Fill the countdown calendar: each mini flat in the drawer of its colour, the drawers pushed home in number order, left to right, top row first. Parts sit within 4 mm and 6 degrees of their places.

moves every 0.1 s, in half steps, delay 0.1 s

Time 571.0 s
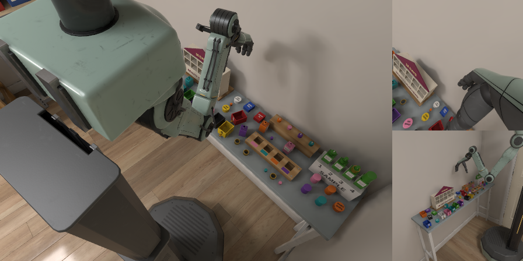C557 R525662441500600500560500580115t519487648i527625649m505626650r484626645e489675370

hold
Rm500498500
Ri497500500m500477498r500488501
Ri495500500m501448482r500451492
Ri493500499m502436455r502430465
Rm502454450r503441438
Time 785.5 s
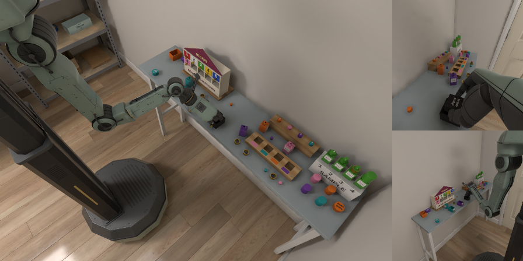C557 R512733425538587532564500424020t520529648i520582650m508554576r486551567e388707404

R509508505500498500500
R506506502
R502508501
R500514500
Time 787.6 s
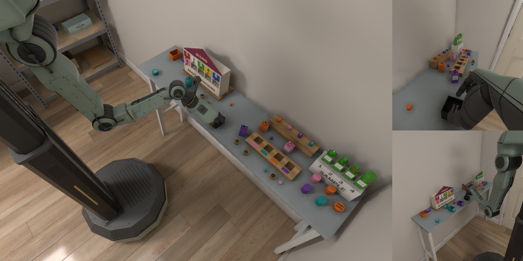C557 R513737425538587533565500424029t520523648i520589650m508554578r486551569e388707404

R477498484503500497500m500500507r500499506
R486500491r500499506
R496502499501500498500m500501503
R500502500
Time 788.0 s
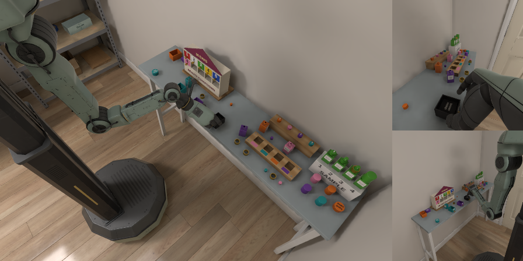C557 R509736422540585534565500424038t520517648i520596650m508552588r486549578e382708402

Rm500500501
hold
hold
R500510500
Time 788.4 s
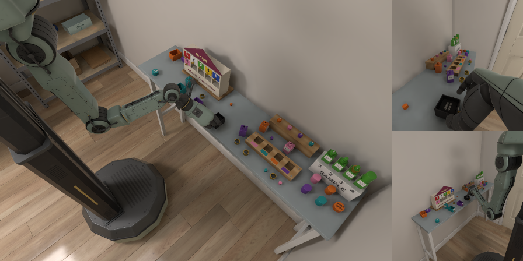C557 R509736422541585534565500424038t520517648i520596650m508553590r486549579e381708402

R500520500
R500528500
R500530500
R500524500
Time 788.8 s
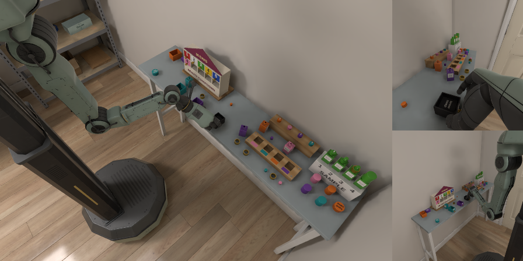C557 R509740422541585534565500424038t520517648i520596650m508553590r486549579e381708402

R500516500
hold
R500502500
hold
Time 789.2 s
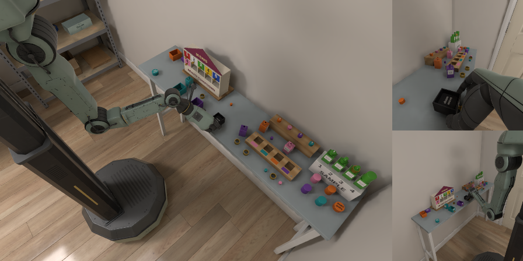C557 R509744422541585534565500424038t520517648i520596650m508553590r486549579e380708402

hold
Rt500502500i500498500
Rt500505500i500495500
hold
Rt500504500i500495500
Rt500503500i500495500
